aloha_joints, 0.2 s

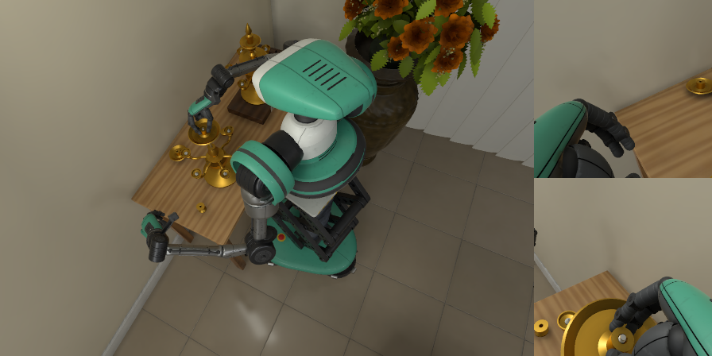R joints 77 16 -67 108 65 -71 48, 388 164 1048, -22 25 -94, 71 70 2, 16, tips 15 30 124, 24 59 125, 5 62 125, -10 43 56, -22 41 51. L joints -13 17 63 117 72 -90 -19, 301 487 917, 20 -38 -90, -98 -16 -15, 24, tips 14 -27 124, 24 -66 125, 7 -66 125, -10 -40 66, -22 -40 60. Torso joints 270. Base. Camera -317 461 2022, 36 -28 -89, -74 -67 -9
[-0.224, 0.299, 1.104, 2.038, 1.254, -1.575, -0.328, 0.25, 0.014, -0.027, 0.124, 0.024, -0.066, 0.125, 0.007, -0.066, 0.125, -0.010, -0.040, 0.066, -0.022, -0.040, 0.060, 1.352, 0.276, -1.177, 1.877, 1.134, -1.234, 0.830, 0.17, 0.015, 0.030, 0.124, 0.024, 0.059, 0.125, 0.005, 0.062, 0.125, -0.010, 0.043, 0.056, -0.022, 0.041, 0.051, 0.270, 0.000, 0.000, 0.000]

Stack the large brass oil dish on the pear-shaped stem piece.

[-0.224, 0.298, 1.104, 2.039, 1.254, -1.575, -0.327, 0.25, 0.014, -0.027, 0.124, 0.024, -0.067, 0.125, 0.007, -0.066, 0.125, -0.010, -0.040, 0.066, -0.022, -0.040, 0.060, 1.289, 0.297, -1.220, 1.884, 1.073, -1.180, 0.818, 0.01, 0.017, 0.057, 0.113, 0.021, 0.045, 0.119, 0.005, 0.047, 0.118, -0.010, 0.043, 0.056, -0.021, 0.041, 0.051, 0.270, 0.000, 0.000, 0.000]
